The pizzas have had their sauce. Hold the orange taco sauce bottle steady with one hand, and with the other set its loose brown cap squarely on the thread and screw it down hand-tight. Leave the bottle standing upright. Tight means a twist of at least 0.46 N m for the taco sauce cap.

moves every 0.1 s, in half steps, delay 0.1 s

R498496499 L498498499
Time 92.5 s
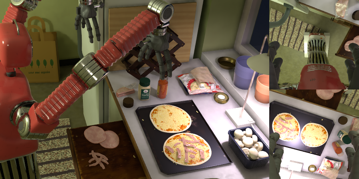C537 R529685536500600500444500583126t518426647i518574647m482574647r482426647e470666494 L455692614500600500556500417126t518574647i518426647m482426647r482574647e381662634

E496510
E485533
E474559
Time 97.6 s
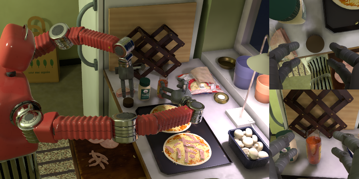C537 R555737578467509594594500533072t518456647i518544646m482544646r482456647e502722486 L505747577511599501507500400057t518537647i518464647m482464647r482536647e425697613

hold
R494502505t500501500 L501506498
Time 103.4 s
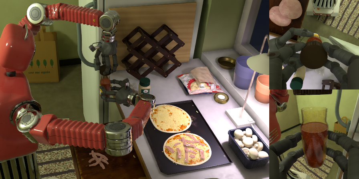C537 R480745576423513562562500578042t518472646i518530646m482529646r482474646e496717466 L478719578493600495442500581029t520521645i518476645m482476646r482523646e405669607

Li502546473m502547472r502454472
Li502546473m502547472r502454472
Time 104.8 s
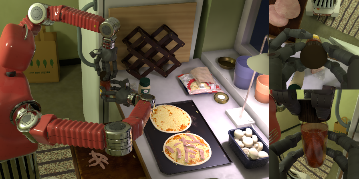C537 R480745576423513562563500578042t518472646i518530646m482529646r482474646e496717466 L478728579492600495442500581029t519521645i518476645m482475646r482523646e405670610

Li503546473m503547472r503454472
Li503546473m503547472r503454472
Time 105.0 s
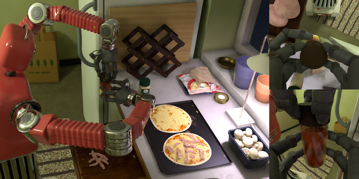C537 R480745576423514562563500578042t518472646i518530646m482529646r482474646e496717466 L478729578492600494442500581029t519521645i518476645m482475646r482523646e405670610

Rt500534485m500451473 Li503546473m503547472r503454472
Li503546473m503547472r503454472
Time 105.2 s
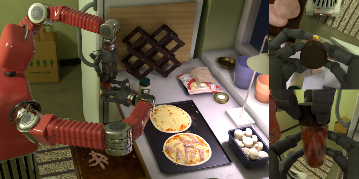C537 R480745577423514562563501578042t518472646i518530646m482529646r482474646e496717466 L478729579492600494442500581029t519521645i518476645m482475646r482523646e405670610

Li503546473m503547472r503454472
L499500498500524500500i503546473m503547472r503454472
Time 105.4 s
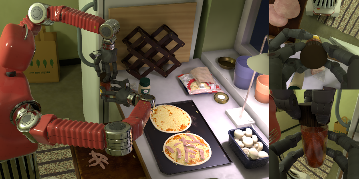C537 R480745577423513562563501578042t518472646i518530646m482528646r482474646e496717466 L478729579493600494442500581029t519521645i518476645m482475646r482523646e405670610

L499502498500568500500t498469485i503546473m503547472r503454472
L499502498500602500500i503546473m503547471r503454472
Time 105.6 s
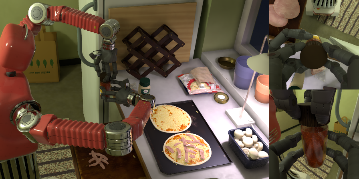C537 R480745576423513562563500578042t518472646i518530646m482528646r482474646e496717466 L478729578492600495451500587029t519521645i518476645m482476646r482523646e407671611

L498502499501616498500i503546473m503547471r503454472e516518509
L499500498501616498500i503546473m503547471r503454472
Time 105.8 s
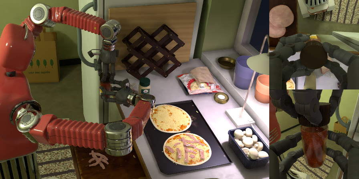C537 R480745576423513562563500578042t518472646i518530646m482528646r482474646e496717466 L478729578491600498488501599029t519521645i518476645m482475646r482523645e408673612

L497500497501616498500i503546473m503547471r503454472
L499500498500616500500i503546473m503547471r503454472
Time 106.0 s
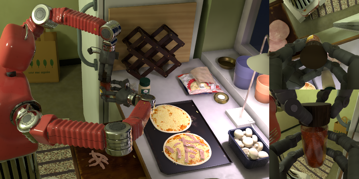C537 R480745576423513562563500578042t518472646i518530646m482528646r482474646e496717466 L478729578492600502528500596029t519521645i518476645m482475646r482523646e409675613

L498502499502618501500i504546473m503547471r503454472
L499502498502616499500i504546473m503547471r503454472
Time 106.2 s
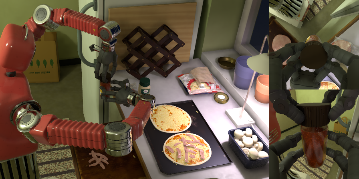C537 R480745577423514562563500578042t518472646i518530646m482528646r482474646e496717466 L478729579493600505563501577029t519521645i518476645m482475646r482523646e411676615

L497502497501620498500i504546473m504547472r504454472e506512523
L496500499500618500500i504546473m504547472r504454472
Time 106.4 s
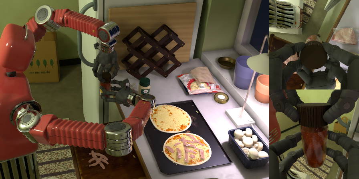C537 R480745576423514562563500578042t518472646i518530646m482528646r482474646e496717466 L478729578497600508594500535029t519522645i518476645m482476646r482523646e411678618

L496500499500616500500i504546473m504547472r504454472
L498502499501618498500i504546473m504547471r504454472
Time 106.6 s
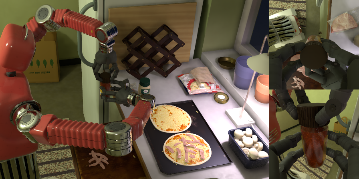C537 R480745576423513562563500578042t518472646i518530646m482528646r482474646e496717466 L478729578500600508600500496029t519522645i518476645m482476646r482523646e411679620

L498502499501618498500i504546473m504547471r504454472
L496500499502616499500i504546473m504547472r504454472e501518530
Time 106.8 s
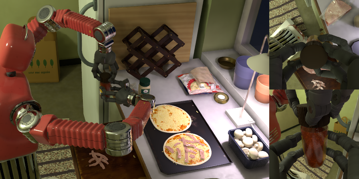C537 R480745576423514562563500578042t518472646i518530646m482529646r482474646e496717466 L478729578503600507594499465029t519521645i518476645m482476646r482523645e412681624

L496500499502616499500i504546473m504547472r504454472
L496500499501618498500i504546473m504547471r504454472
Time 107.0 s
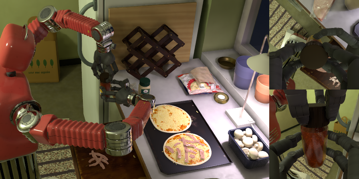C537 R480745577423514562563500578042t518472646i518530646m482529646r482474646e496717466 L478729578506600506573500432029t519522646i518476645m482476646r482523645e412683627

L498502501500618500500i504546473m504547471r504454472
L498502501500616500500i504546473m504547472r504454472
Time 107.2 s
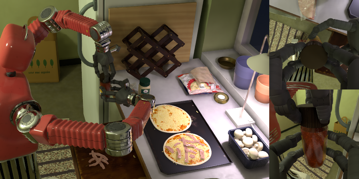C537 R480745576423514562563500578042t518472646i518530646m482528646r482474646e496717466 L478729578509600503540499408029t519522646i518476645m482476646r482523645e413686630

L498500499500618500500i504545473m504547472r504454472e510530522
L498500499501618498500i504546474m504547472r504454472
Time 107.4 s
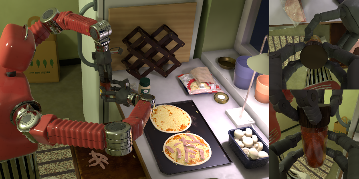C537 R480745576423514562563500578042t518472646i518530646m482528646r482474646e496717466 L478729578509600499500499400029t519522645i518476645m482476646r482523646e413690633

L498500501501618498500t498469485i504546474m504547472r504454472
L498502501501606498500i504546474m504547472r504454472
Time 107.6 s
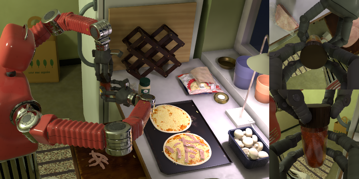C537 R480745576423514562563500578042t518472646i518530646m482528646r482474646e496717466 L478729578509600496460499408029t519522645i518476645m482476646r482523645e415693634

L500502500500592500500i504546474m504547472r504454472
L498500499502574501500i504545474m504547472r504454472
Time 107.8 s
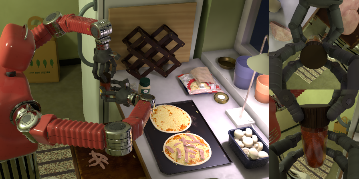C537 R480745577423514562563500578042t518472646i518530646m482528646r482474646e496717466 L478730578507599493431499428029t519522646i518477645m482476646r482523646e416695635

L498500499502560499500i504545474m504547472r504454472
L498500499501544498500i504545474m504547472r504454472
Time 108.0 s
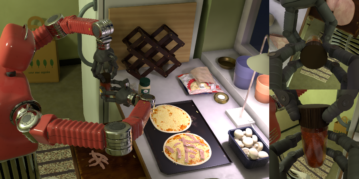C537 R480745577423514562563500578042t518472646i518530646m482528646r482474646e496717466 L478729578505600492415500447029t519522645i518476645m482476646r482523646e417697634

R496494499500498500500 L498500499500536500500i504546474m504546472r504454472
L498500499500526500500t497468484i504546473m504546472r504454472
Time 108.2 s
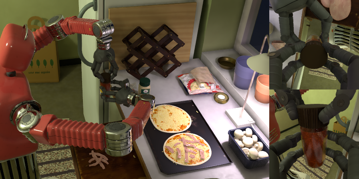C537 R480745577424514563564500577041t518471646i518529645m482527645r482473647e496717465 L478730578504600491409500458030t520522646i518476645m482477645r482523645e417698634

Rt500536484i500453476m500454476r500548473 Li504546473m504545472r504454472
Li504546473m504545472r504454471
